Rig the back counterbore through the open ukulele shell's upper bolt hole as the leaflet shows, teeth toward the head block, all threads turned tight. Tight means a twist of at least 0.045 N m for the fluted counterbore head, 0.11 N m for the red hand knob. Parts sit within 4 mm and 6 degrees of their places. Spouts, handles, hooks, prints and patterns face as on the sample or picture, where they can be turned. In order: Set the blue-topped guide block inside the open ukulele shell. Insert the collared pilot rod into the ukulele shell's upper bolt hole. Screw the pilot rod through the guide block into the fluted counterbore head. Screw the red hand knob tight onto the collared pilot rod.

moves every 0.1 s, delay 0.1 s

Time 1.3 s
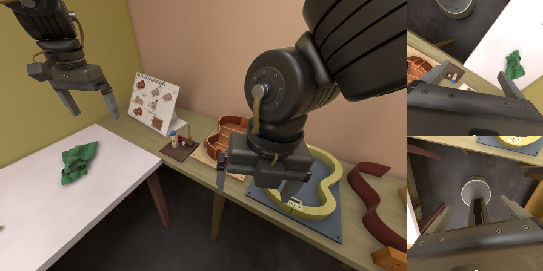C539 R523574289500600500599500485110e586494287 L426560340500600500401500515110e390490288

hold
R500498500 L500498500
R500492500e500492500 L500492500e500492500
R500484500e500484501 L500484500e500484500
R500477499e500478500 L501476500e501477500
R500473499e501476497 L501472499e502475499
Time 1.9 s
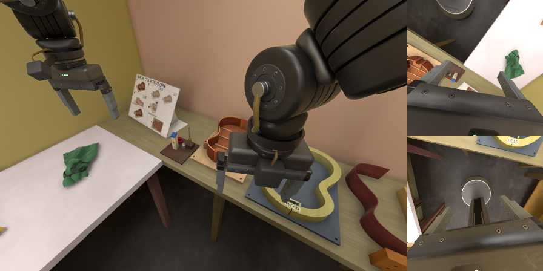C539 R523573289500600500599500485110e586494287 L425560340500600500401500515110e390491287

R501473500e501476497 L500473499e502476498
R501477500e500478499 L500477500e501478499
R500480500e500479501 L500481500e500480501
R499480500e499479501 L500481500e499479501
R500479500e500478500 L500479500e499479500
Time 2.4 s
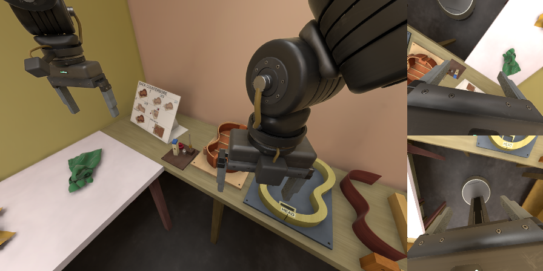C539 R523572289500600500599500485110e586494286 L426559340500600500401500515110e391491287

R500478500e500478500 L500478500e500478500
R500480499e500479501 L500479499e499479500
R500486499e499483504 L500485499e497482502
hold
R500498501 L500499501
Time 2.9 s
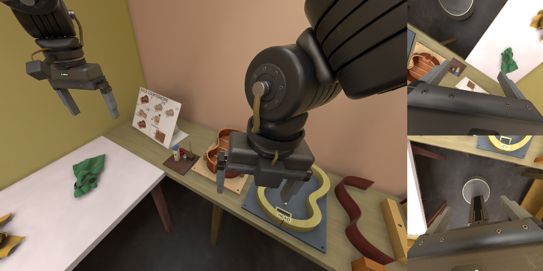C539 R523573289500600500599500485110e586494287 L425560340500600500401500515110e390491288

R500500501
hold
hold
hold
B507500505
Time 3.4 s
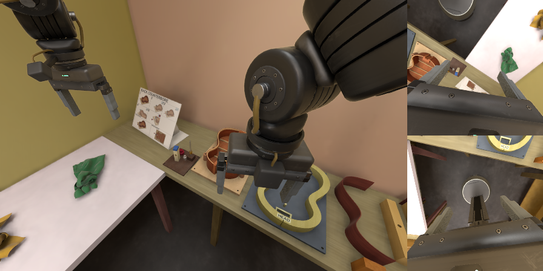C539 R523573289500600500599500485110e586494287 L426560340500600500401500515110e390490288

B521500515
B537501527
L499503508 B549502535
B555502539
B557502539
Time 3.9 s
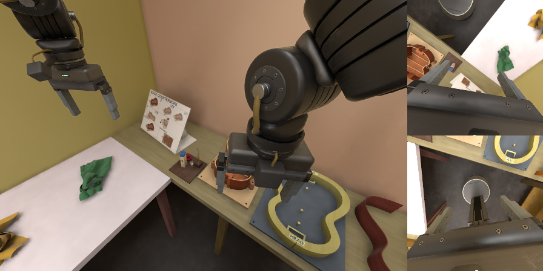C539 R523573289500600500599500485110e586494283 L425560340500600500401500515110e390490287

L499499498 B554502538
B545501532
B532501523
B516500512
L502498496
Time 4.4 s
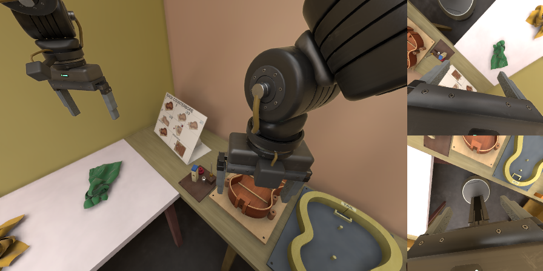C539 R523573289500600499599500485110e587493284 L425560339500600500401500515110e390490286

hold
hold
hold
hold
L499502504
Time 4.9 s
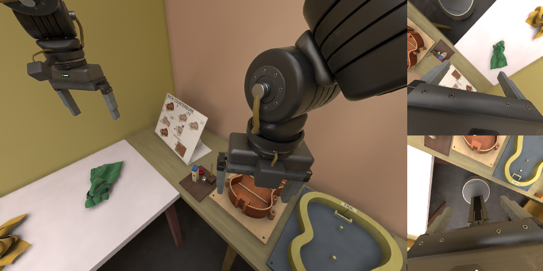C539 R523573289500600500599500485110e586494288 L426560340500600500401500515110e390490289

hold
hold
hold
hold
R503503503499502501460 L495502501501500500460
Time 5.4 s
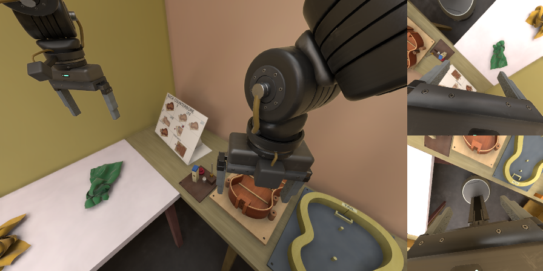C539 R523573289500600500599500485110e586494287 L426560340500600500401500515110e390490288

R507508507498504502460 L487504502502501500460e492500492
R513514512497507504460 L475507501503502499460e485499483
R519519516496511505460 L463510500505503499460e479501476
R525524520494514507460 L454512501507504499460e470509474
R528528524493516508460 L449514501508505499466e468512473
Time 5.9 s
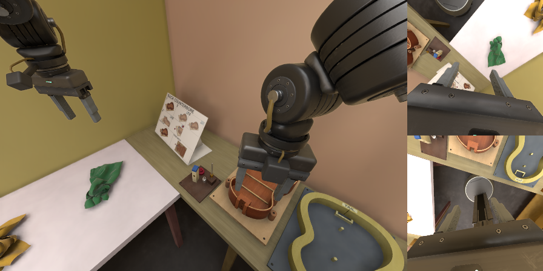C539 R529580294493600495596505472069e594500290 L413563340501600506402500518064e384491281

R528529526493517508465 L448518501508505499500e466517474
R528529526494517507500 L449522500507506499500e465523476
R529529526494517507500 L452528498507507499500e468525477
R528529525494517508500 L456533496506508500500e470527479
R529529525493517508500 L460538494506508500500
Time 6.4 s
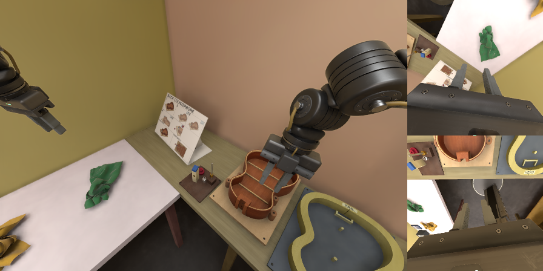C539 R543594306478597487584512446028e616520291 L390573340505598518404500528037e366501268

R529528525493516508500 L464541494506509500500
R526526524494515507500 L471545496505511500500
R521522521496513506500 L478548498505512500500
R515515515497509504500 L486551499505514500500
R510510509498506502500 L493554500505515500500
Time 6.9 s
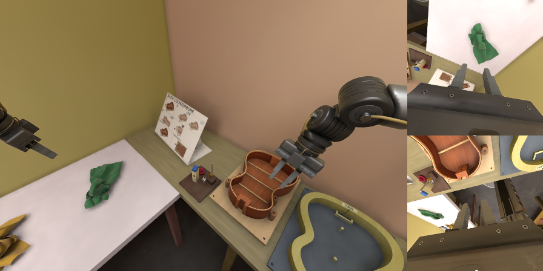C539 R558609320460590485562515423028e630537287 L372598338511596527412497547037e351522260

R504504503499503501500 L500554501505516501500
R501501501 L507552503505517501500
L515549505504518501500
L521545507504518501500e496550511
Re500501500 L523539508505516501500e499572510
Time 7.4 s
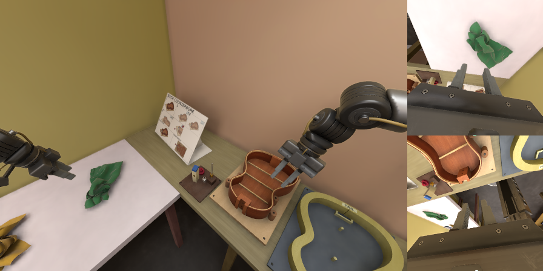C539 R559610322458590485559514420028e631540287 L375626340519594530431492572037e345545261

L524535509505516502500e504576511
R500500499 L528533509505517502500
L532531510505518502500
L535527509505518503500e512533517
L538522510506518504500e513527518
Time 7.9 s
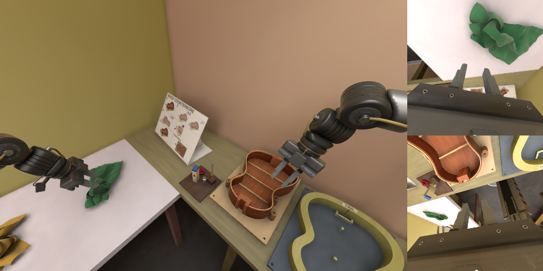C539 R559610321458590485559514420028e632540286 L390644344526592530457483588037e347578267

L538519511506518504500e515527519
L538518510506519503500e515523520
L539517510506519503500e515519520
L538515510506518504500
L538512509506518505500
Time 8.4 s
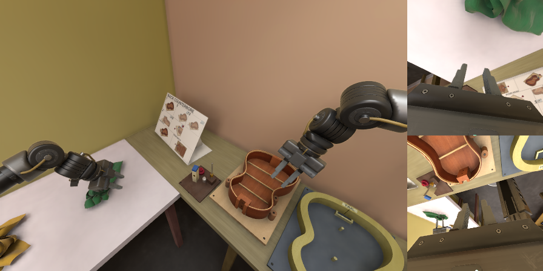C539 R559610321458590485559514420028e632540286 L410654350531590530490471595037e355591277

L537508507507518505500
L536505507507517505500
L535503506507517505500e516510518
L527501505506513504500
L512500502503506502500
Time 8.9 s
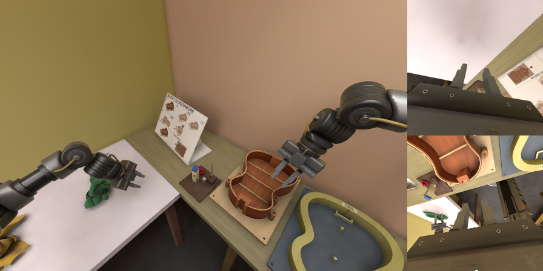C539 R559610321458590485559514420028e631540286 L429658354532589531523460589037e364600288

hold
hold
hold
L502500501501501500500
L515501503503507502500e505498509
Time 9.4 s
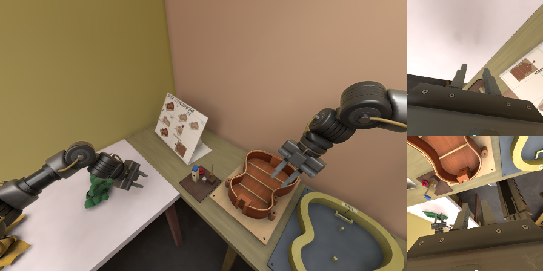C539 R559610322458590485559514420028e632540286 L430657354532589532526459588037e366600289

L528501505505513504500e513500517
L535501506507517506500e519505520
L535501505508518507500
L533499504508517507500
L530496504508517507500e517497520
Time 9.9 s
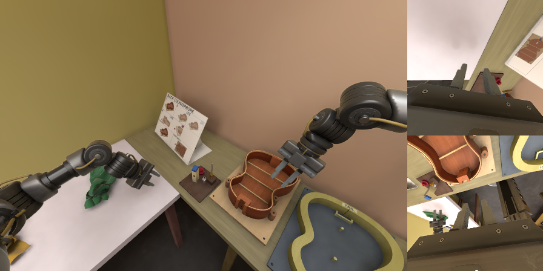C539 R559611321458590485559514420028e631540286 L445658357532589533551454573037e373602297

L528495504509516507500e515494519
L526494503509516507500
L527493502509516508500
L526493503509516508500e517492519
L526493503509516508500e517491519
